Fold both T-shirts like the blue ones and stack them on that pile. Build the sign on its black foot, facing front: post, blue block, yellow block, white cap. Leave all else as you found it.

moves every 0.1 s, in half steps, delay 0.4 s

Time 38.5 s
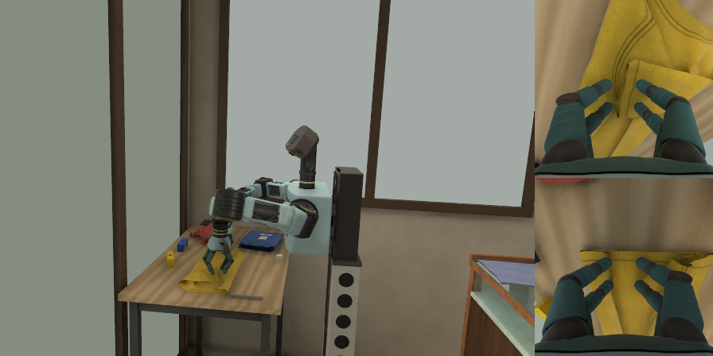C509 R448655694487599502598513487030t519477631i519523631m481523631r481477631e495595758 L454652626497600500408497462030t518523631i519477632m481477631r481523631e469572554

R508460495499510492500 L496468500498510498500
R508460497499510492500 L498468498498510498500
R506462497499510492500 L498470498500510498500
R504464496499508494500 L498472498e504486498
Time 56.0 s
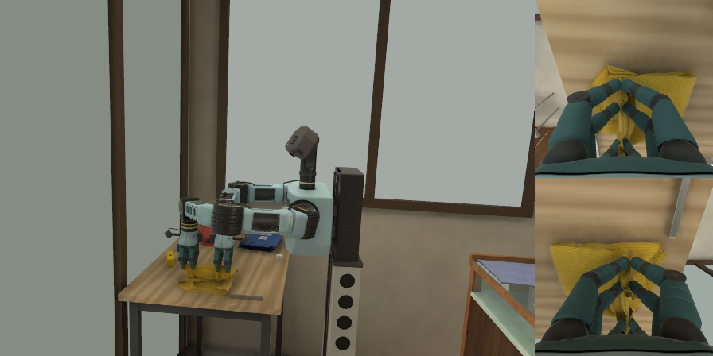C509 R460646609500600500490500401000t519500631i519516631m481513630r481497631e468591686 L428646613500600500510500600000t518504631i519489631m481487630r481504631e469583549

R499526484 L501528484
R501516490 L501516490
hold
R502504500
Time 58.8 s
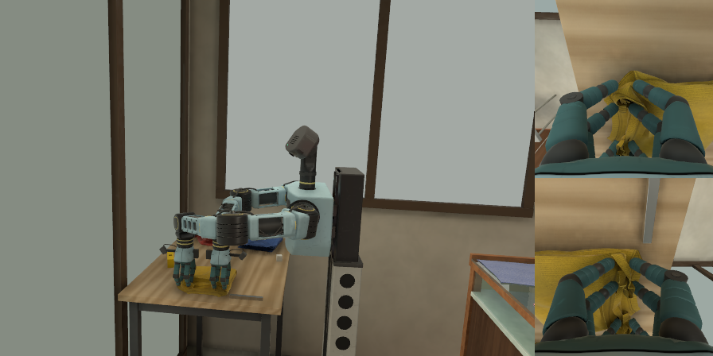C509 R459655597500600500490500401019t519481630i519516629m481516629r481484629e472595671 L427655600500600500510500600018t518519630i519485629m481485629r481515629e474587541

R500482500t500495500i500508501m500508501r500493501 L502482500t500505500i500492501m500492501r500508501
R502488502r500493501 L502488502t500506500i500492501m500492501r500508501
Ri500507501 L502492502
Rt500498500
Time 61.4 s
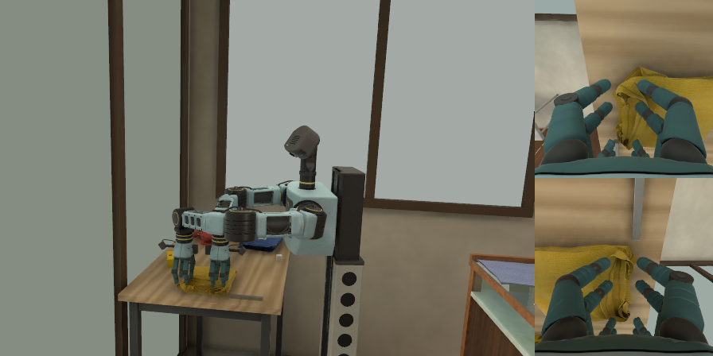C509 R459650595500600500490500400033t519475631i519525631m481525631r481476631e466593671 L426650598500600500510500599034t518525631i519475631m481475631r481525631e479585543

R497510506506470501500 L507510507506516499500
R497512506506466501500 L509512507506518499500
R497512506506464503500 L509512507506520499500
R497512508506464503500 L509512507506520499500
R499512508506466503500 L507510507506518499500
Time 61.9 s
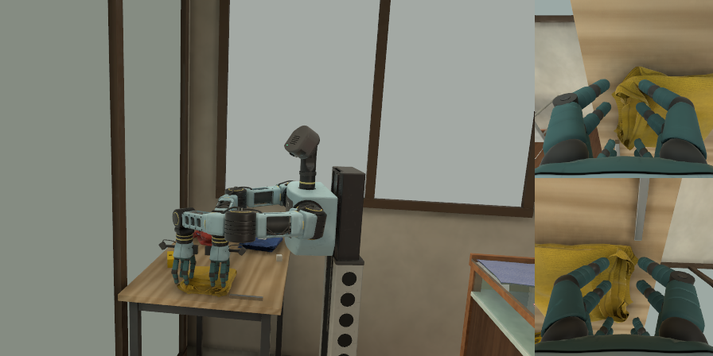C509 R459651595500600501497501400037t519473631i519526631m481527631r481473631e467593670 L427651598500600501514499599037t518527631i519474631m481473631r481526631e479585543

R499510506506472501500 L508508505504516498500
R500506504504478500500 L506506504504512500500
R500504504
hold
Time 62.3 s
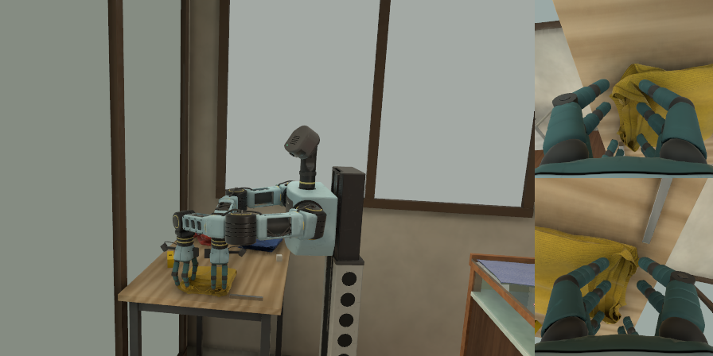C509 R458653596499600504516504401037t519473631i519527631m481527631r481473631e467594669 L428653599501600505524495597038t518527631i519473631m481473631r481527631e480587542

hold
hold
hold
hold
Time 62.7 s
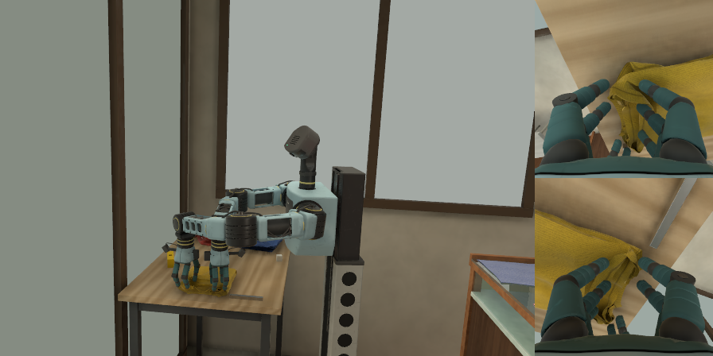C509 R458654596498600506527507404037t519473631i519527631m481527631r481473631e468594669 L429654600502600507530493595038t518527631i519473631m481473631r481527631e480587541

R502506502 L502508502
R502518502 L502520502
R502528502 L502530502
R502530502 L502532502
R502526502 L502526502
R502518502 L502518502
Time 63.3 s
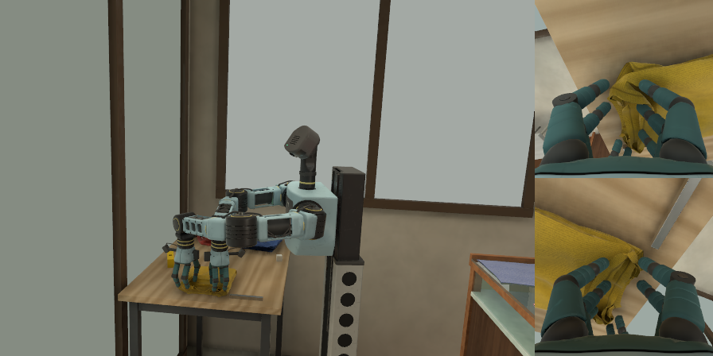C509 R458655596498600506528507404037t519473631i519527631m481527631r481473631e468595669 L429655600502600507530493595038t518527631i519473631m481473631r481527631e480588542

R502510502 L504512500
R502506502t500500501 L502508500
Lt500500501r500501500
R502504500r500499500 L502506500
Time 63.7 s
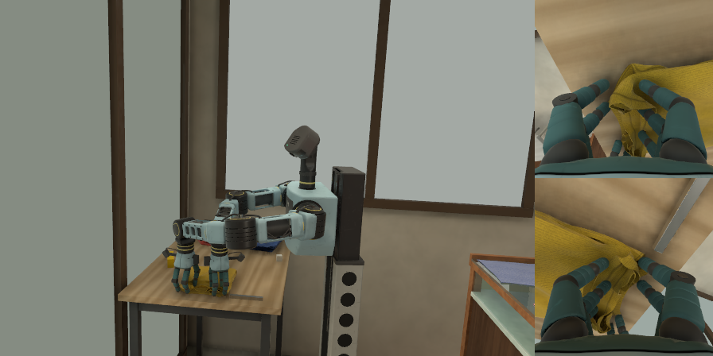C509 R458659596498600507528507404037t519473630i519527631m481527631r481473631e468596668 L429659600502600507530493595038t518527631i519473631m481473631r481527631e480590542

Rt500499501
hold
R500504502r500499501
Lr500501501
hold
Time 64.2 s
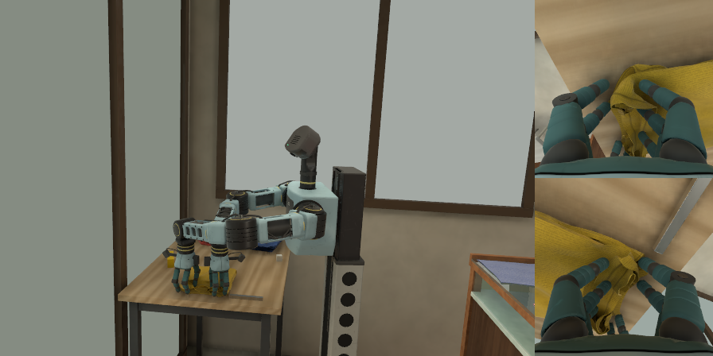C509 R458659596498600507528508404038t518473631i519527631m481527631r481473631e468597668 L429659600501600508530492595038t518527631i519473631m481473631r481527631e480590542

Lm500499500
Rt500505500i500495500m500495500r500505500 Lt500495500i500505500m500505500r500495500
R500504504r500506500 L502506502
R499504506t500505500i500495500m500495500 L504506504t500495500i500505500m500505500r500494500
R499504506t501500500i500495500m500495500r500506500 L504504504t500495500i500505500m500505500r500495500
R499504506t500499500i500495500m500495500r500506500 L504506504t500495500i500505500m500505500r500495500
R499504506i500495500m500495500r500506500 L504506504t500495500i500505500m500505500r500494500
R499504506i500495500m500495500r500506499 L503506506t500498500i500505500m500505500r500494500
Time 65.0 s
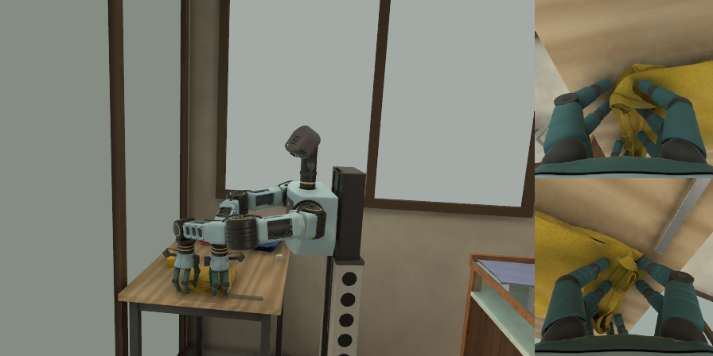C509 R458658597498600507528508404032t518475631i519523631m481523631r481476631e468597668 L429659600502600508531492595032t518525631i519477631m481477631r481524631e480590542

R499504508i500495500m500495500r500507499 L503506506t500501500i500505500m500505500r500494500
R499504508i500495500m500495500 L503506506i500505500m500505500r500494500
R499504508i500495500m500495500r500506500 L503504506i500505500m500505500r500494499
R499504510i500495500m500495500r500505500 L503504506i500505500m500505500r500493500
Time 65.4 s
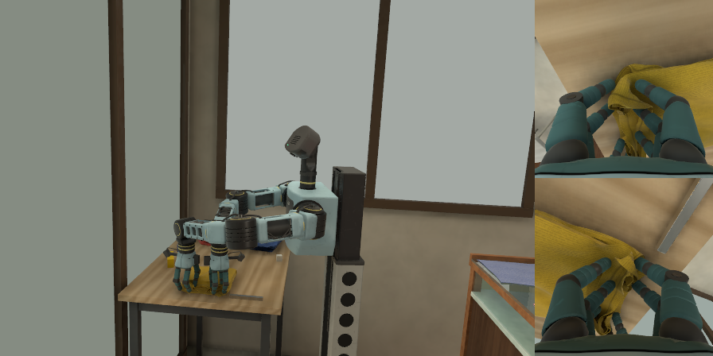C509 R457658597498600507528507404025t518476631i519518631m481518631r481481632e467597669 L429659601502600508531492595023t519521631i519482631m481482631r481519631e480590542

R499504510i500494500m500495500r500505500 L503504508i500505500m500506500
Ri500494500m500495500r500506500 L503506508i500505500m500506500r500494500
R499504506i500494500m500495500r500506500 L503506506i500505500m500506500r500492499
Ri500494500m500495500r500506500 Li500505500m500507499r500492499
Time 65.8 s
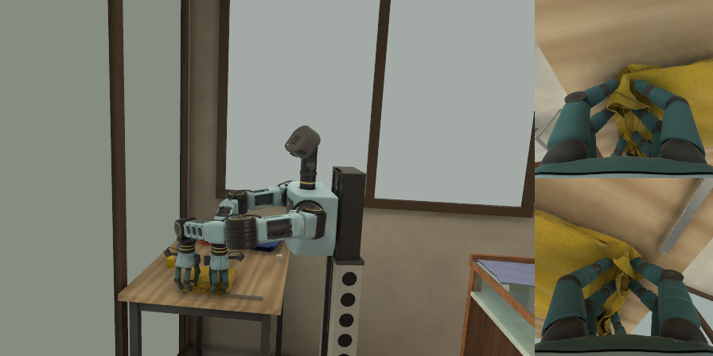C509 R457658598498600507528507404019t518477630i519513631m481512631r481485631e467597670 L429659602502600507530492595017t519521630i519488631m481487631r481515632e479590542

R500504504i500493499m500494499r500502499 L502504502i500505500m500507499r500497499
Ri500493499m500493499r500502499 Li500505500m500507499
Rm500492499 Lt500501501i500503500r500496499
Rt500507498i500488493m500487493r500516493 Lt500492498i500512494m500514493r500483493
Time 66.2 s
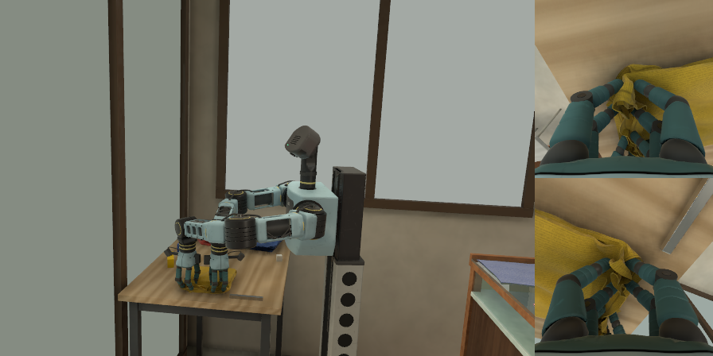C509 R457658599498600507528507404014t518477630i519508632m481508632r481488632e467596671 L430659603502600507530493595011t519521630i519494631m481491632r481511632e479590543

Rt500517494i500475483m500474483r500530484 Lt500482493i500524483m500527482r500469483
Rt500525489i500467472m500464471r500541472 Lt500474488i500533472m500537470r500459471
Ri500470474m500463471r500540472
Ri500470475 Lt500477489
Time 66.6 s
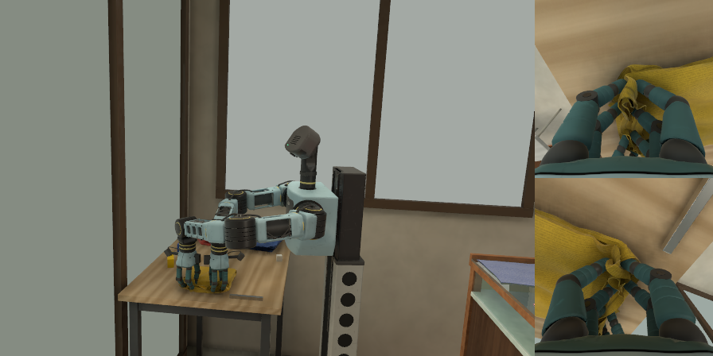C509 R457658599498600507528507404009t518477630i519502632m481506633r481487632e467596671 L430659602502600507530493595007t519521631i519498631m481495632r481512632e479590543

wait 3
R502502502
R502494504 L502496504
R501484506498502498500 L501486506498500500500
R503472508498504498500 L501470510498498502500
R505458512496506496500 L503456512496498502500
R507450517496506498500 L503448516496496504500
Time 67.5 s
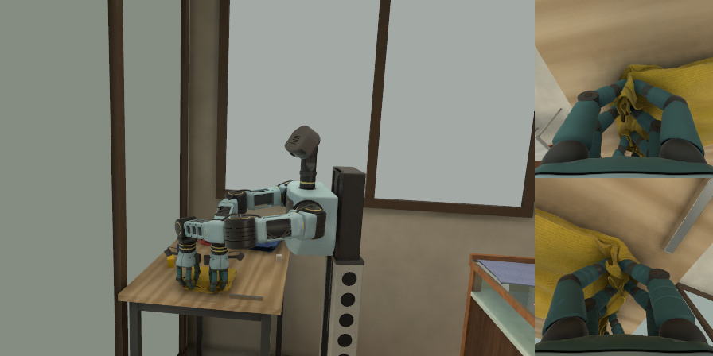C509 R457658599498600507528507404002t518480629i519498629m481506632r481489632e466596671 L430659603502600507530493595001t519517630i519501630m481495632r481510632e479590543

R506448519496506498500 L504446518
R504448522496508500500 L504446522496496502500
R504448524496508500500 L504448524496496500500
R504450526496508500500 L504450526496496500500
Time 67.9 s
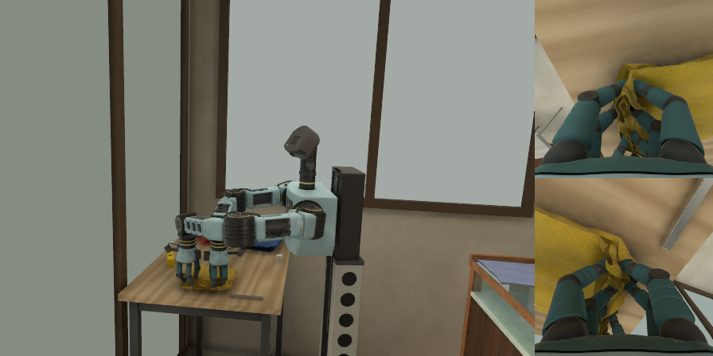C509 R457653600500600505526505403002t518480629i519498629m481506632r481489632e465595674 L430653604501600505529495595001t519517630i519501630m481495632r481510632e479587544

R506450529496508500500 L504450528496496500500
R505452531498508500500 L505452531496496500500
R505454533496508500500 L507452533496496502500
R505458533498508500500 L505456533496496502500
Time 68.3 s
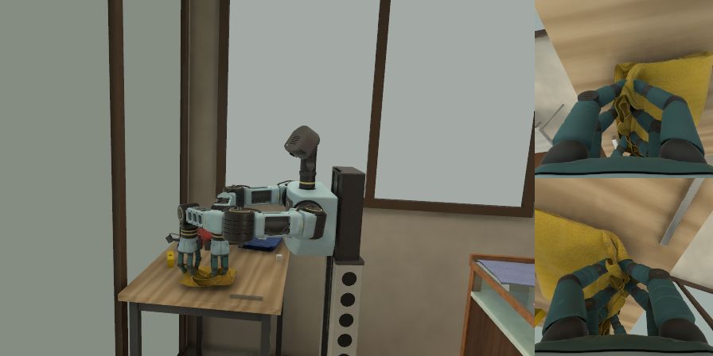C509 R457645604500600503522503402002t518480629i519498629m481506632r481489632e463592679 L430645607501600503527497596001t519517630i519501630m481495632r481510632e477584546

R505460531498508500500e493482532 L505462531
R504468526498506500500e495480530 L506468527496498500500
R504476520e496486520 L506476523498498500500
R503486514 L505486514
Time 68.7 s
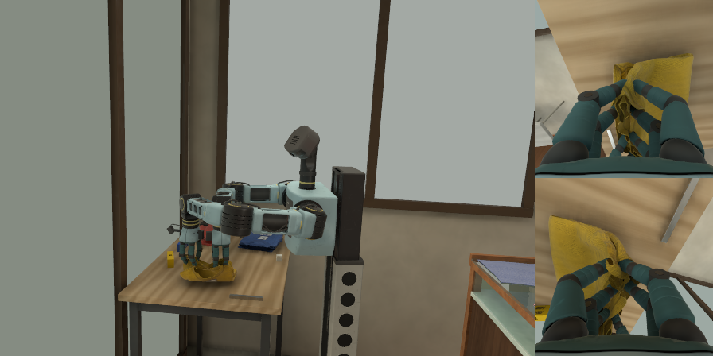C509 R458638608500600501517501402002t518480629i519498629m481506632r481489632e462589684 L430638612500600501525499597001t519517629i519501630m481495632r481510632e476581549

hold
hold
R502498502
hold
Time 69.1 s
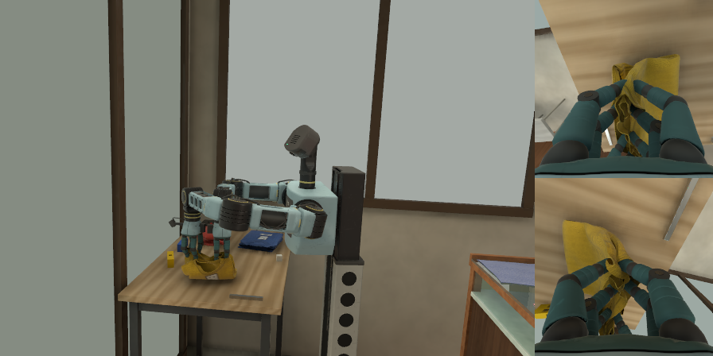C509 R458634612500600500515500401002t518480629i519498629m481506632r481489632e461587688 L431634615500600500524500597001t519517629i519500630m481495632r481510632e475578552

hold
R502496502 L502496502
R502486502e500488502 L502486502e498488504
R502472502e500474502 L502472502e498474504
R502456502e500456502 L502454500e498456502
R504440502e500444500 L502440500e500444502
R502430502e500438500 L502428500e500440504
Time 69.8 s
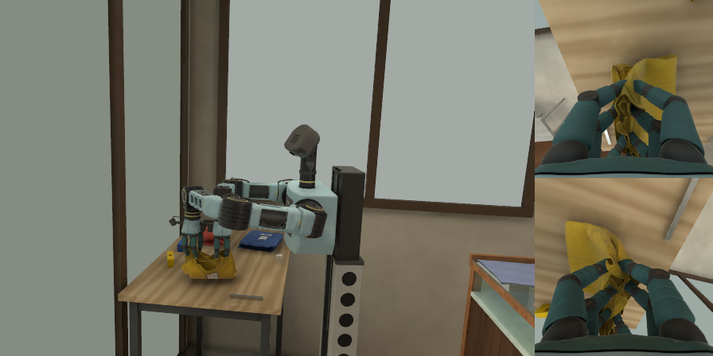C509 R458633612500600500515500401002t518480629i519498629m481506632r481489632e461586688 L431634615500600500524500597001t519517629i519500630m481495632r481510632e474577553

R502436502e500444500 L502436502e500444504
R502444502e500450500 L502444502e498450504
R502444502e500448500 L502444502e498448504
R502444500e500448500 L502446502e498448502
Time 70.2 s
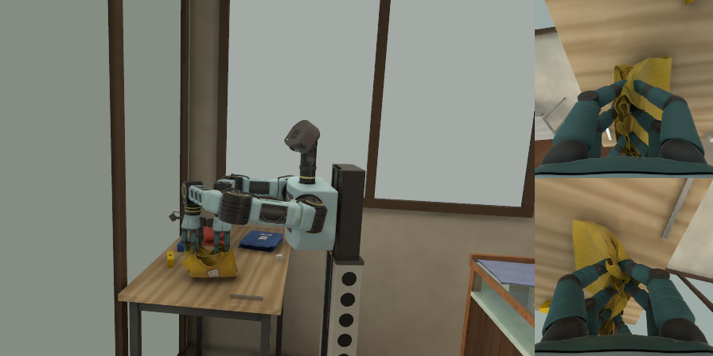C509 R458627612500600500515500401002t518480629i519498629m481506632r481489632e461579688 L431627615500600500524500597001t519517629i519500630m481495632r481510632e475570553

R502440500e500442500 L504440500e498442502
R502438500e500440500 L504438500e498440502
R502436502e500438502 L504436500e498438502
R502436502e500438502 L502436502e498438504
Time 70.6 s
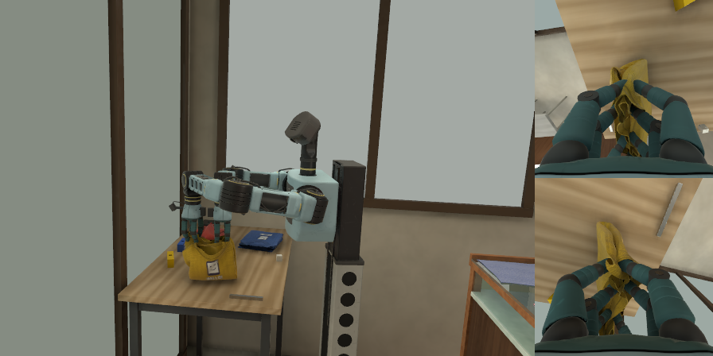C509 R458617612500600500515500401002t518480629i519498629m481506632r481489632e461570688 L431618615500600500524500597001t519517629i519501630m481495632r481510632e475562553

R502436502e500438502 L502436502e498438504
R504440502e500438502 L502438502e498438504
R504448502e500442502 L502448502e498442502
R504462502e500456502 L502462502e498456502
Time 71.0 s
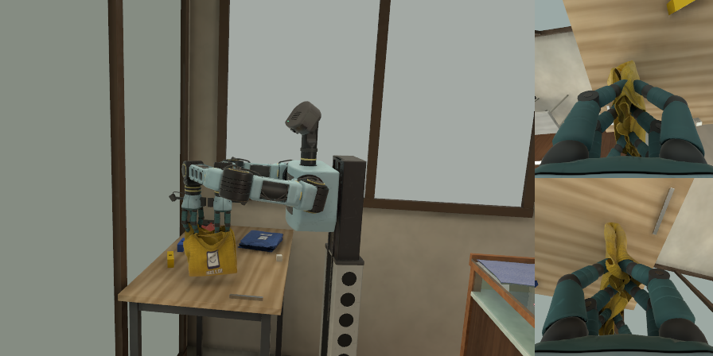C509 R458608612500600500515500401002t518480629i519498629m481506632r481489632e461561688 L431608615500600500524500597001t519517629i519501630m481495632r481510632e475552553

R502478502
hold
L502494500
hold
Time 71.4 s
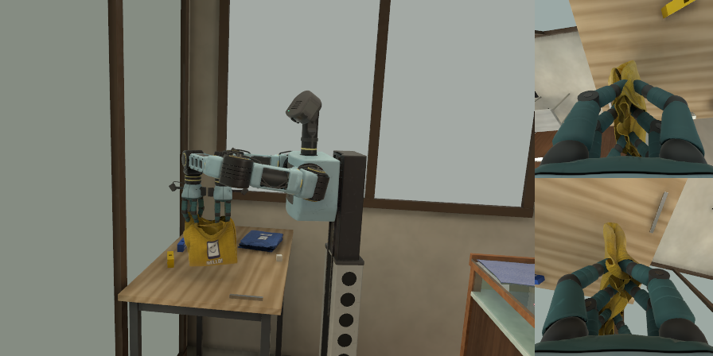C509 R458599612500600500515500401002t518480629i519498629m481506632r481489632e461552688 L431599615500600500524500597001t519517629i519501630m481495632r481510632e474543553

hold
hold
hold
hold
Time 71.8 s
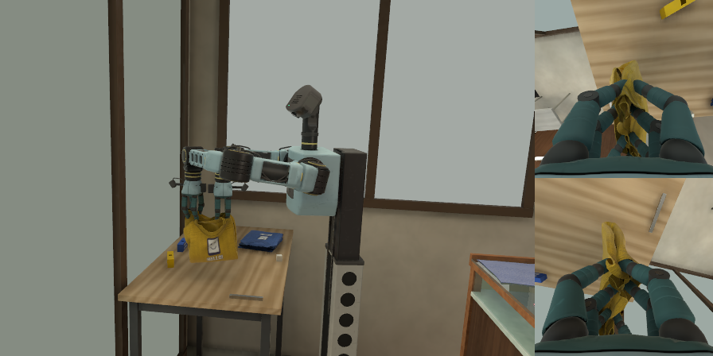C509 R458598612500600500515500401002t518480629i519498629m481506632r481489632e461550688 L431598615500600500524500597001t519517629i519500630m481495632r481510632e474542553

hold
hold
hold
hold
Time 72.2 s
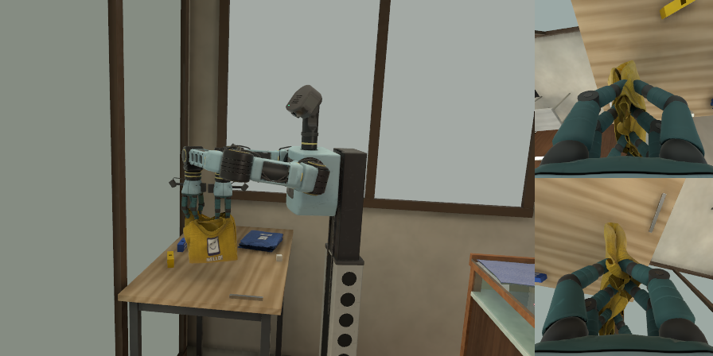C509 R458597612500600500515500401002t518480629i519498629m481506632r481489632e461550688 L431598615500600500524500597001t519517629i519501630m481495632r481510632e474541553

hold
hold
hold
hold
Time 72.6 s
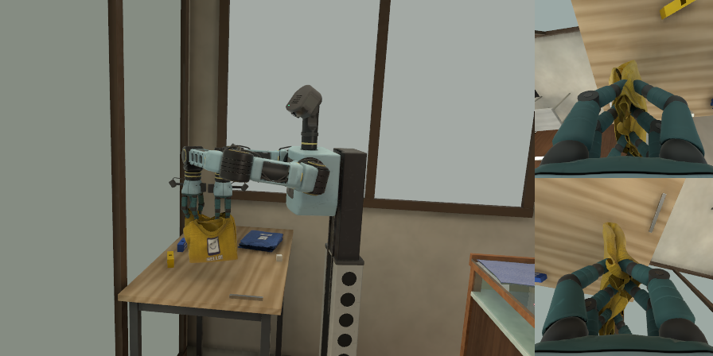C509 R458597612500600500515500401002t518480629i519498629m481506632r481489632e461550688 L431598615500600500524500597001t519517629i519501630m481495632r481510632e474541553

hold
hold
hold
hold
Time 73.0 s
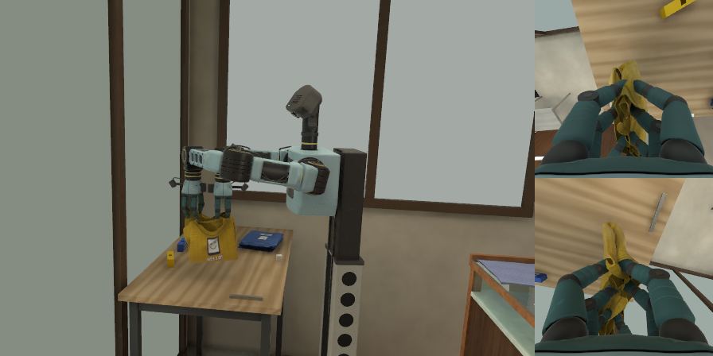C509 R458597612500600500515500401002t518480629i519498629m481506632r481489632e461550688 L431598615500600500524500597001t519517629i519501630m481495632r481510632e474541553

B499499499
B493492495
B484481488
B475470480
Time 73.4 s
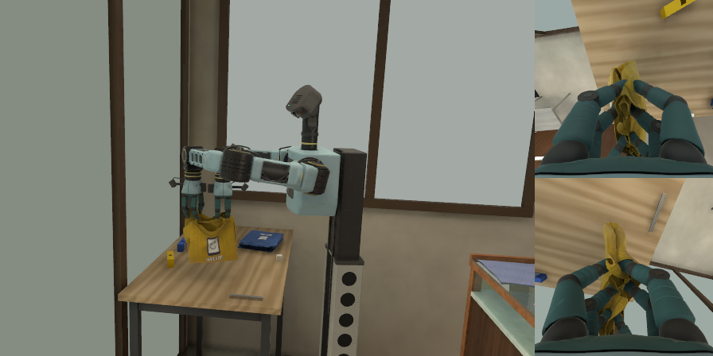C509 R458597612500600500515500401002t518480629i519498629m481506632r481489632e461550688 L431598615500600500524500597001t519517629i519501630m481495632r481510632e474541553

R511494515498502502500 B467461474
B462456471
B460454470
R502500496500500500500 B462456471
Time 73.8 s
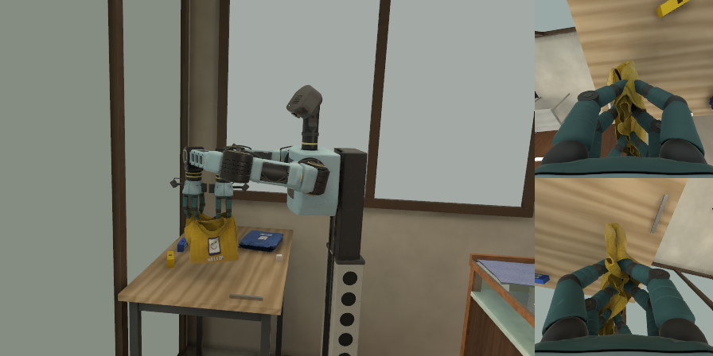C509 R461598618501600501513501401002t518480629i519498629m481506632r481489632e468550698 L433598622501600501526499597001t519517629i519501630m481495632r481510632e477541562

B467462475
L498502496500500500500 B474471480
B484481487
hold
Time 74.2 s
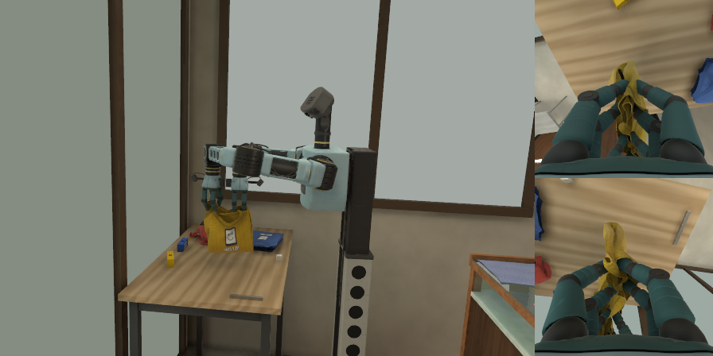C509 R475597647500600500503500400002t518480629i519498629m481506632r481489632e488550724 L448597653500600500534500594001t519517629i519500630m481495632r481510632e486541588

hold
hold
hold
hold
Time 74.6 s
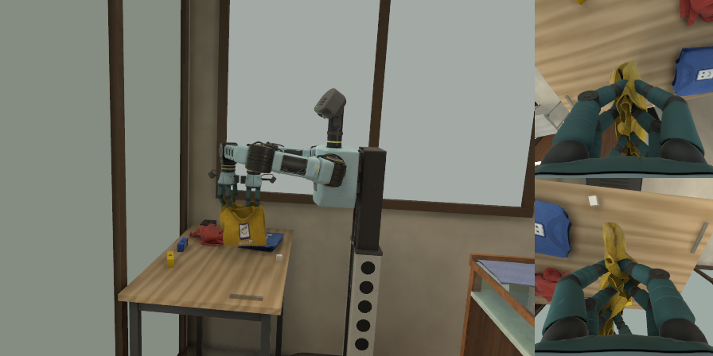C509 R485597662500600499499499400002t518480629i519498629m481506632r481489632e499550736 L458597670500600499539501592001t519517629i519500630m481495632r481510632e491542600

hold
hold
hold
hold
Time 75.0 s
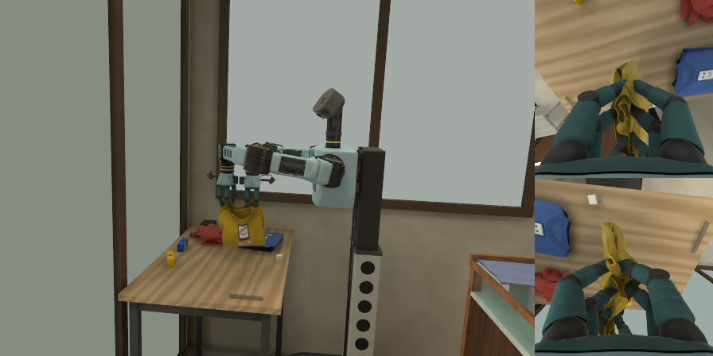C509 R483598660500600500499500400002t518480629i519498629m481506632r481489632e499550735 L457598668500600500539500592001t519517629i519501630m481495632r481510632e491541600

hold
hold
hold
hold
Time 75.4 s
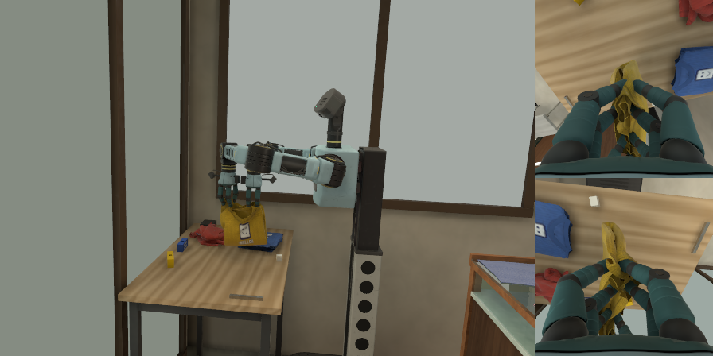C509 R484597661500600500499500400002t518480629i519498629m481506632r481489632e499550736 L457598669500600500539500592001t519517629i519500630m481495632r481510632e491541600

hold
hold
hold
hold
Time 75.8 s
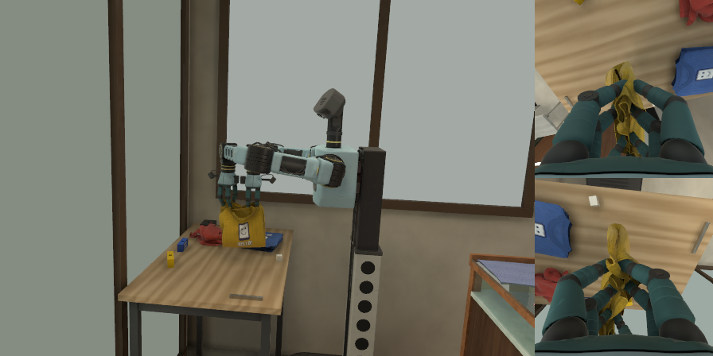C509 R484597661500600500499500400002t518480629i519498629m481506632r481489632e499550736 L457598669500600500539500592001t519517629i519500630m481495632r481510632e491541600

hold
hold
hold
hold
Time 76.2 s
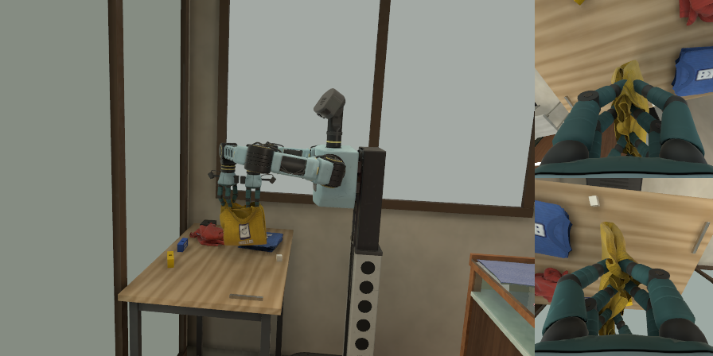C509 R484597661500600500499500400002t518480629i519498629m481506632r481489632e499550736 L457598668500600500539500592001t519517629i519500630m481495632r481510632e491541600

hold
hold
hold
hold
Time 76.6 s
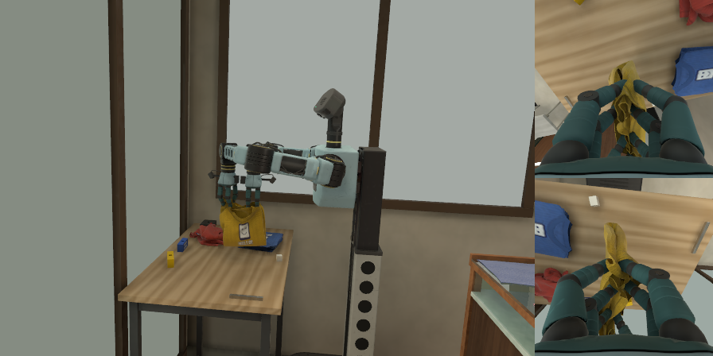C509 R484597661500600500499500400002t518480629i519498629m481506632r481489632e499550736 L457598669500600500539500592001t519517629i519500630m481495632r481510632e491541600

hold
hold
hold
hold
